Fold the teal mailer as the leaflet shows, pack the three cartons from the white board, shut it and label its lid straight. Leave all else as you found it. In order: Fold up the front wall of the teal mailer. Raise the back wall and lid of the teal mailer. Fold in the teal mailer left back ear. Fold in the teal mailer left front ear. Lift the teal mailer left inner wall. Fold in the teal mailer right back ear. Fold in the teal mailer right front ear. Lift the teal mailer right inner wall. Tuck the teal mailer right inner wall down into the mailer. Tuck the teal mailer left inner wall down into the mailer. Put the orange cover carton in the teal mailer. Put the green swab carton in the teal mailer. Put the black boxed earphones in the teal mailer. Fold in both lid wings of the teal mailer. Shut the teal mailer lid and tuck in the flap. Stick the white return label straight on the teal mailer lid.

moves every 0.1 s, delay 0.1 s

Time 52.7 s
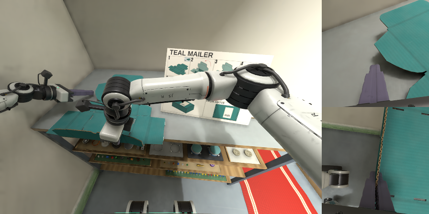C546 R454604299470595504510499600003e550537301 L396602376543556571585500448000e369546255 E500546

R497500498500499500500 L495500497
hold
hold
L499500500
hold
hold
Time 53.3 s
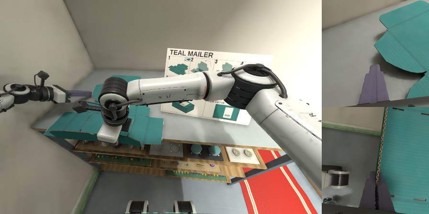C546 R453604299470595503508499600003e549537300 L394602375543556571586500448000e368545254 E500546

hold
E508500
E532500
E564500
E589500
E595500
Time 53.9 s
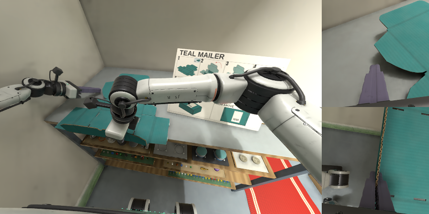C546 R462604304470595507520499598003e557537294 L412602386551556566579500439000e372545269 E507546

E579500
hold
hold
hold
hold
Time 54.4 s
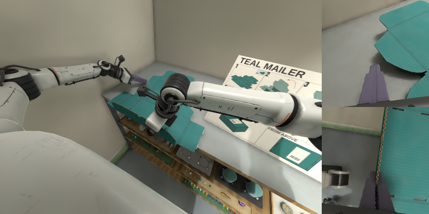C546 R491604312475595517554499584003e577537269 L474602407571556543552500415000e395545312 E528546

hold
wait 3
L501501500
L504504502
L507508504500501499500
L509510505
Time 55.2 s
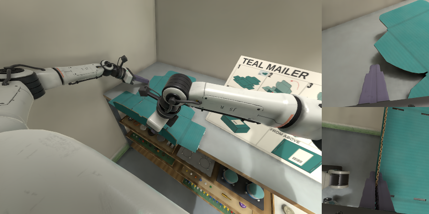C546 R492604313475595517555499584003e577537268 L478603408572556542551500414000e397546314 E528546

L509511505500501499500
L510509505501502500500
L514513504500504500500
L519514503500505500500
L524514502500507500500
